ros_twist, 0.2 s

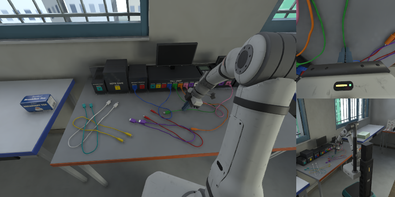R 525 113 21, -12 32 -94, -94 -34 0, 2. Base. Head 17 46. Camera 1 174 603, 66 21 -72, 30 -95 0

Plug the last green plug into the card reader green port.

twist: {linear: {x: 0.018, y: -0.101, z: 0.028}, angular: {x: 0.01, y: 0.00, z: -0.15}}
gripper: {position: 0.000}
cmd_vel: {linear: {x: 0.000, y: 0.000}, angular: {z: 0.00}}
head: {pan: 0.00, tilt: 0.00}
